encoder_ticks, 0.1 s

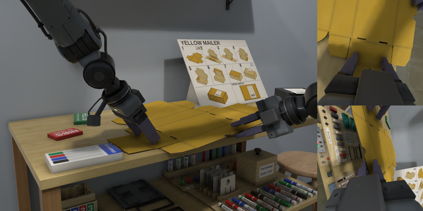R joints -4 32 -97 94 65 -10 -54, 201 -50 30, 80 38 -47, 51 0 86, 20. L joints 45 53 -99 97 -26 0 28, 323 162 21, 1 -58 -82, -100 -1 0, 70. Torso joints 550. Base. Camera -326 535 254, 83 -52 -21, -54 -84 0
2002,2410,946,3117,2783,1929,1432,20,2555,2651,920,3150,1756,2048,2370,70,550,0,0,2048

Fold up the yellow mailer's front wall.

2003,2412,946,3123,2783,1927,1429,0,2554,2649,919,3147,1756,2045,2368,70,550,0,0,2048
